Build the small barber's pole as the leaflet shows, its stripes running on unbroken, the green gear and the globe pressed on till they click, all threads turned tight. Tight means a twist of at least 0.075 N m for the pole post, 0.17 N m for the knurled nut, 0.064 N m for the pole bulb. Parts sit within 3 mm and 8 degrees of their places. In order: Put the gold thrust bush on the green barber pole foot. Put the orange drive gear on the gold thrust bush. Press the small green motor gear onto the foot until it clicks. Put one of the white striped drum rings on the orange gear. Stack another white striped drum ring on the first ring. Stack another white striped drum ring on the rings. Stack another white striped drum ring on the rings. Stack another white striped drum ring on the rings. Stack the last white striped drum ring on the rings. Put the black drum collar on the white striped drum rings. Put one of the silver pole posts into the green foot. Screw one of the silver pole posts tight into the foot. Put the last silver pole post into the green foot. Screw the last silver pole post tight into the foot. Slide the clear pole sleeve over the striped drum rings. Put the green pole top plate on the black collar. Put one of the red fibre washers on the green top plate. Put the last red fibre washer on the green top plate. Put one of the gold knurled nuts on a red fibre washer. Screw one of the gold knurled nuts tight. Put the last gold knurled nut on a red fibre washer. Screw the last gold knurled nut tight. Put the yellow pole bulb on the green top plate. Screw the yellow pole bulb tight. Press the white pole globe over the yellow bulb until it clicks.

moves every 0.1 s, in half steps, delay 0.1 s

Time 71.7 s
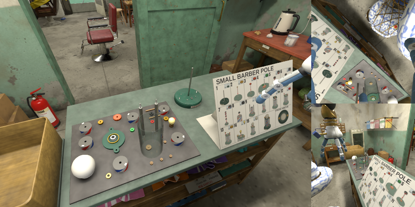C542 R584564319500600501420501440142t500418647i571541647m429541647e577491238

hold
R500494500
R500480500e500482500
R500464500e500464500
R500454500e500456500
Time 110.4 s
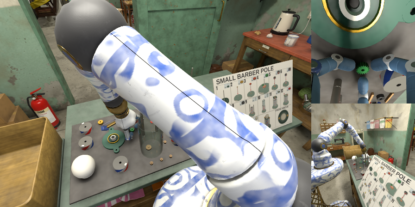C542 R469644367512597521500479598029t500477633i519511633m480511632e478519307

Rt500499500
Rt500504500i496498500m504498500
Rt500505500
Ri495497500m504498500
Rt500504500i495497500m504497500
Rt500504500i495497500m504497500
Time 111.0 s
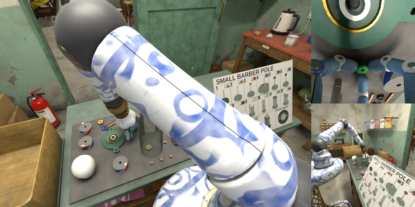C542 R469644367512597521500479598019t500482633i515508633m484509633e478519307

Rm504497500
Rt500500499i499499499m501500499
Rt500501498i497498497m503498497
Rt500503497i494497495m506497495
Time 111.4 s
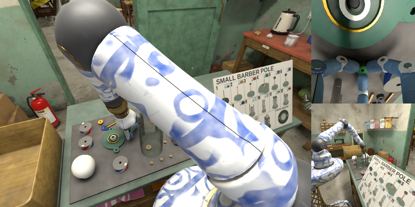C542 R469644367512597521500479598014t500484632i512507633m486508633e478519307

Rt500504497i493496495m507496495
Ri494497496
hold
hold
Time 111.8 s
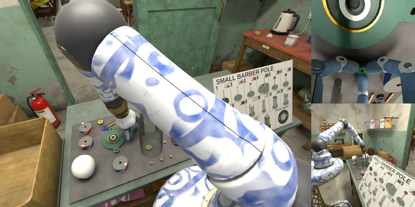C542 R469644367512597521500479598014t500484632i512507632m486508632e478519307

hold
R500480500t500504498
R500454500
R502420499
R500392500
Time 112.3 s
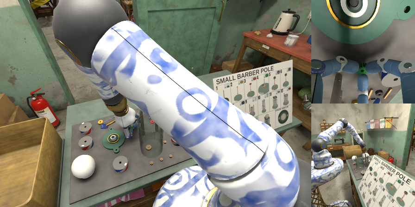C542 R469637367512597521500479598014t500484632i512506632m486507632e481512304

R500378500498500501500
R501376502
R507378505
R516380509499498498500
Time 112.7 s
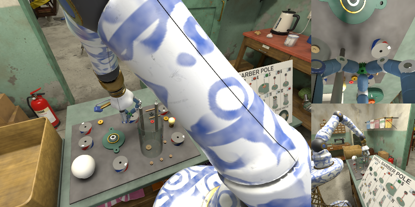C542 R469611367511597521500479598014t500484632i512506632m486507632e491497296

R535388522499494498500
R556402538501492497500
R576430550502488499500
R593458559502486499500
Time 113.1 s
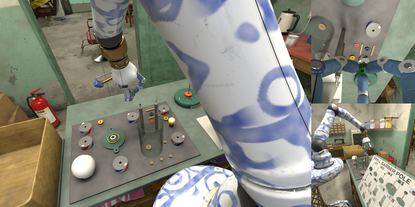C542 R478588373511597522495479598014t500484632i512506632m486507632e503489295

R602488563501486497500
R603506565501486497500
R603518565502484499500
R603522565502484499500
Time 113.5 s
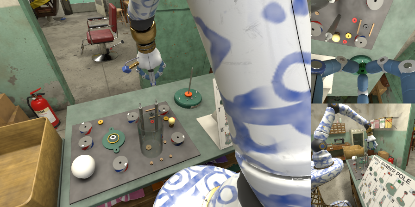C542 R500586388509597524484478596014t500484632i512506632m486507632e512488304

R603524565502484499500
R600526564503484501500i494498497m508495494
R599530563504484500500
R597538559504484498500
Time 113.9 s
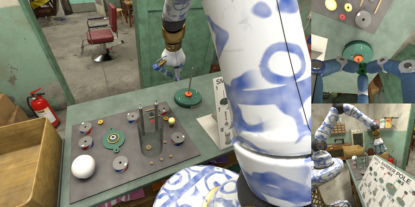C542 R522592402506596526472477593014t500484632i512507632m486507632e521493317

R587552553502484499500
R578564549503484501500
R564576539504482500500
R550586530504482500500
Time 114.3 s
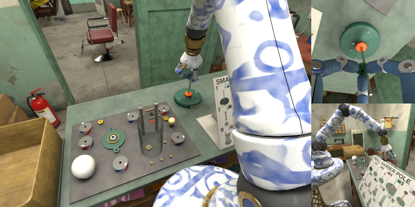C542 R540604414503596528461476589014t500484632i512507632m486507632e531501330

R534594521502484499500
R521596514502486499500
R508582507503490501500e516546534
R501560502503492501500e510532522
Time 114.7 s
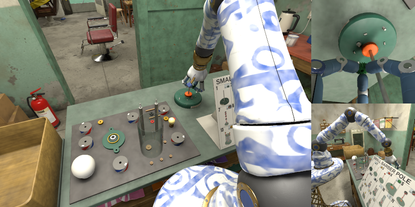C542 R547624419500596529451475584014t500484632i511507632m486507632e538513340

R499536498
R499516498
hold
hold
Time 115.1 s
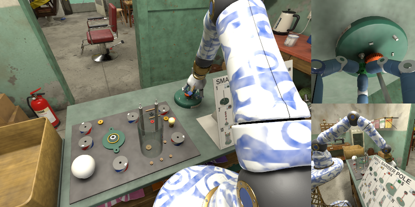C542 R547631419499595530449474582014t500484632i511507632m486507632e538515342

hold
hold
R499502498i495498498
R496506497
R496508497
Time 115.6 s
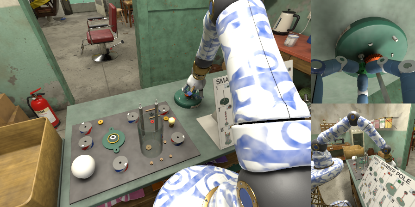C542 R547631419499595530449474582014t500484632i512507632m486507632e538515342

R496510497
R496510497i494496496m506497496
R499510498
R500510500
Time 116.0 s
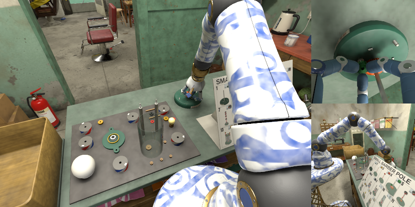C542 R546634418499595530449474582013t500484632i512507633m488506631e538516343

R500510500
R500510500
R500510500i495496496m504498498
R500500500i494495495m505497497
